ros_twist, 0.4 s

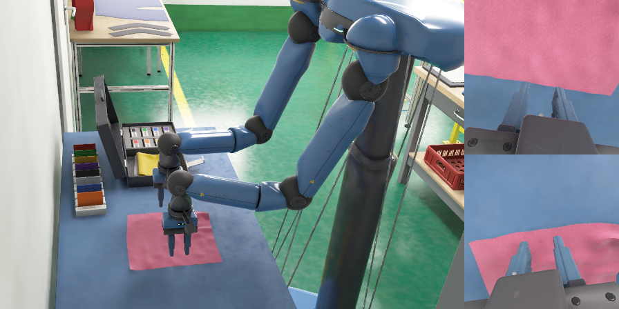R 516 -109 53, 0 -5 -100, -100 0 0, 34. L 514 137 53, 0 5 -100, -100 0 0, 34. Base. Camera 727 1365 1102, -24 -83 -50, -97 23 8

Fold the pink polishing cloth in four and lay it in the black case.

right_twist: {linear: {x: -0.001, y: 0.001, z: -0.004}, angular: {x: 0.00, y: 0.04, z: 0.75}}
right_gripper: {position: 0.034}
left_twist: {linear: {x: 0.003, y: 0.000, z: -0.010}, angular: {x: 0.00, y: 0.00, z: -0.01}}
left_gripper: {position: 0.034}
cmd_vel: {linear: {x: 0.000, y: 0.000}, angular: {z: 0.000}}
